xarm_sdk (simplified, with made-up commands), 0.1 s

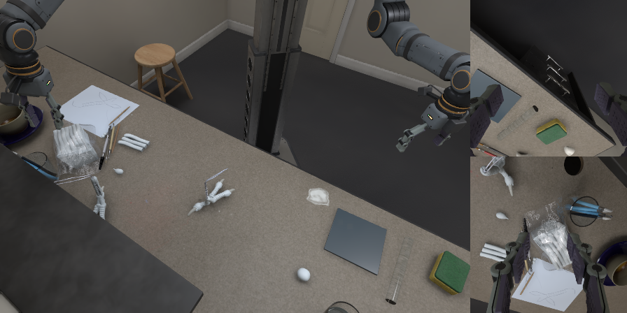R 302 -770 1029, 5 -18 -98, -18 -97 17, 47. L 532 215 963, 0 0 -100, 0 100 0, 106. Camera 911 -409 1535, -61 15 -78, 21 98 2
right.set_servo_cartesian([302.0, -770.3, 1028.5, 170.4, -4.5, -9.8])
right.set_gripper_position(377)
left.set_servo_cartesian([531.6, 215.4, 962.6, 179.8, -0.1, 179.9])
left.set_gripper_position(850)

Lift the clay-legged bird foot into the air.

right.set_servo_cartesian([331.7, -759.9, 1015.4, 163.4, -9.8, -16.4])
right.set_gripper_position(350)
left.set_servo_cartesian([531.7, 215.5, 962.4, 179.9, -0.1, 179.9])
